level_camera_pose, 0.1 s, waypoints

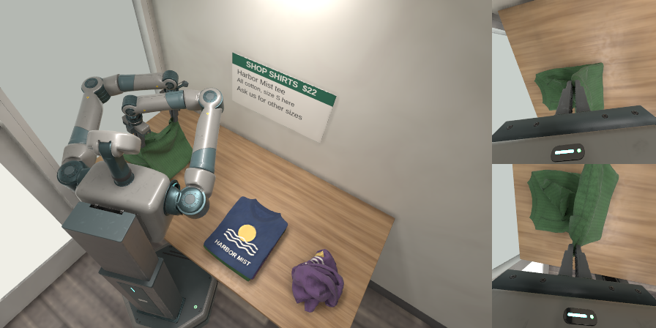R -477 1069 968, -9 99 6, 82 11 -57, 6. L -344 1069 1159, -9 99 7, 81 12 -57, 8. Base. Camera 1319, 3 78 63, 100 -4 0
R381767492491599506582511443006 L414767540491599507581512443008 B500500500

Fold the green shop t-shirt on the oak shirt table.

R366777502489599507582513444006 L399777550484598511580519444006 B500499500
